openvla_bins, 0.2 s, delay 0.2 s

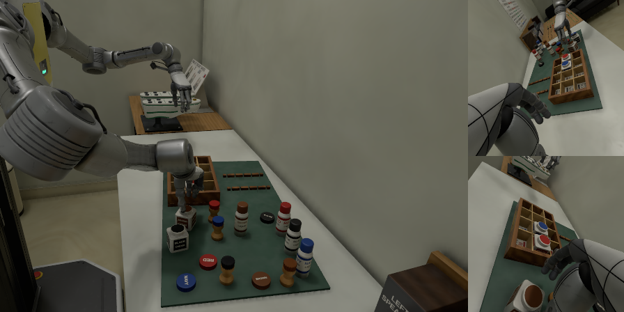R -140 131 950, -6 89 45, 26 -42 87, 60, tips 12 13 134, 26 89 135, 6 89 135, -11 43 71. L -241 -219 1411, -8 90 43, -63 -38 68, 60, tips 12 -13 134, 26 -89 136, 7 -89 135, -11 -44 71. Base. Camera 636, 7 -90 -43

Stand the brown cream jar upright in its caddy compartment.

127 136 132 128 128 128 116 128 130 128 128 126 128 128 126 128 128 128 128 128 128 128 128 128 128 147 128 128 128 128 128 128 128 128 128 128 128 128 128 128 128
